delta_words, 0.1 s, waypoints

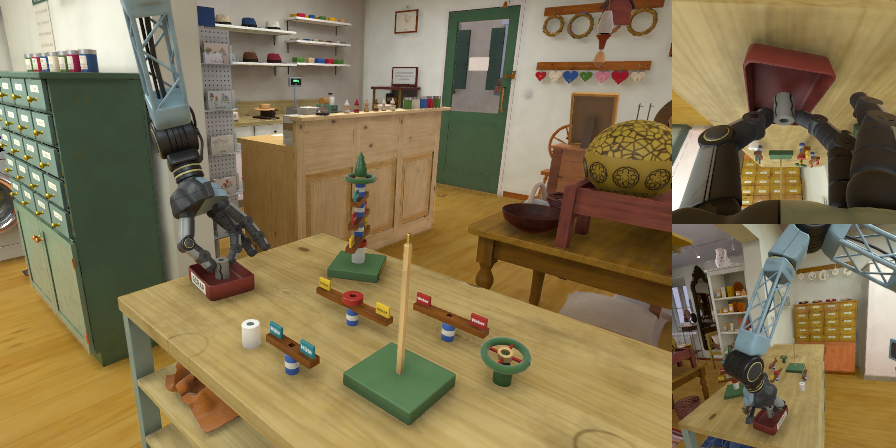R -242 368 890, 37 87 -32, 71 -4 71, 25, tips 0 -25 176, 30 95 177, 0 23 178, -30 95 177. Camera 431, 0 31 95, 100 -1 0

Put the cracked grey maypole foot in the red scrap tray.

R down 13 tipaway 0 close 14t500507498i500500500m500490496r500500500
